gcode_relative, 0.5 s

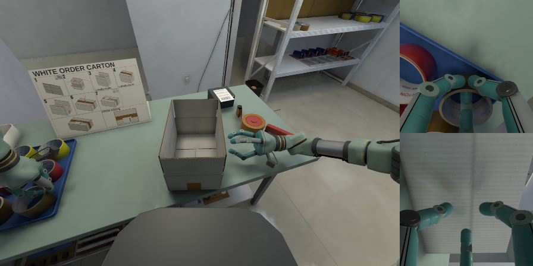R 486 -121 103, 1 100 0, 50 -1 87, 44, tips 0 -30 147, 26 15 146, -26 15 147. L 334 504 49, 0 0 -100, -19 -98 0, 7, tips 0 12 147, 10 -5 147, -10 -6 147. Base. Head 0 46. Camera 105 1 551, 69 0 -72, 0 -100 0

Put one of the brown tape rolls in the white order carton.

T2 G91 G1 X1.4 Y-4.6 Z39.6 A-0.1 B0.1 C1.0 S12.4
T2 M100 (thumb) 0.0 -16.5 -10.4
T2 M100 (index) -20.5 11.1 -16.7
T2 M100 (middle) 21.0 12.1 -17.7
